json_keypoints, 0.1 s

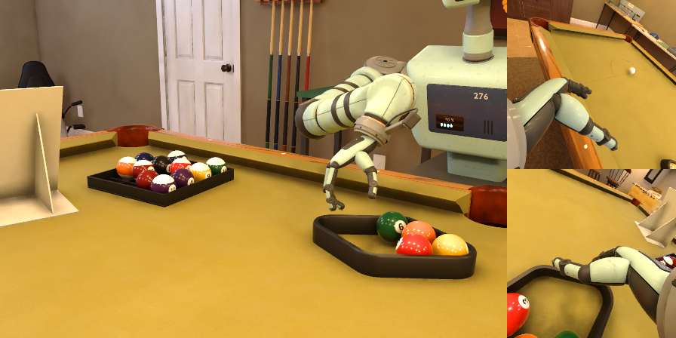R 654 -5 90, 15 27 -95, 73 -68 -8, 32, tips 67 20 89, 18 74 106, 4 56 106. L 244 472 272, 80 -38 -47, -22 -91 35, 81, tips 13 10 103, 18 -89 104, 3 -89 105. Base. Camera 1389 412 379, -73 -63 -27, -66 75 0
{"right": {"points": [636.0, -37.9, 204.3, 634.5, 12.4, 92.3, 672.7, -23.1, 88.1], "thumb": [67.1, 20.2, 89.4], "index": [17.9, 73.9, 105.6], "middle": [3.6, 56.2, 105.6]}, "left": {"points": [148.3, 517.5, 328.5, 233.0, 426.5, 289.9, 255.2, 518.0, 254.3], "thumb": [12.7, 10.3, 103.3], "index": [17.8, -89.0, 104.3], "middle": [3.4, -89.5, 105.3]}, "base": [0.0, 0.0, 0.000]}

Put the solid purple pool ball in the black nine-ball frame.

{"right": {"points": [650.7, -83.1, 205.5, 652.4, -35.9, 92.2, 687.1, -73.7, 88.6], "thumb": [66.4, 21.6, 89.4], "index": [17.9, 74.1, 105.5], "middle": [3.6, 56.3, 105.6]}, "left": {"points": [148.1, 517.7, 328.5, 232.8, 426.8, 289.8, 255.0, 518.3, 254.3]}}
